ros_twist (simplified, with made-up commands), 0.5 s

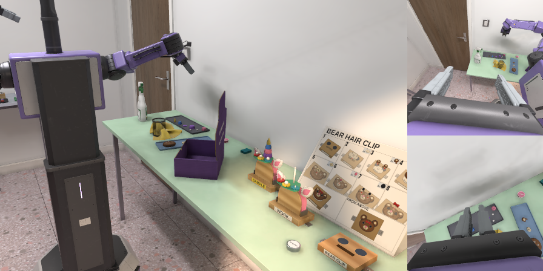R 239 -739 343, -15 -59 -79, -97 25 0, 18. L 438 111 637, 17 -87 -47, -98 -12 -15, 94. Base. Camera -1483 169 647, 81 -47 -34, -50 -87 0

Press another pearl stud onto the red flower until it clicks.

right_twist: {linear: {x: -0.052, y: 0.031, z: -0.194}, angular: {x: 0.00, y: 0.00, z: 0.02}}
right_gripper: {position: 0.018}
left_twist: {linear: {x: 0.000, y: 0.000, z: 0.000}, angular: {x: 0.00, y: 0.00, z: 0.00}}
left_gripper: {position: 0.094}
cmd_vel: {linear: {x: 0.000, y: 0.000}, angular: {z: 0.000}}
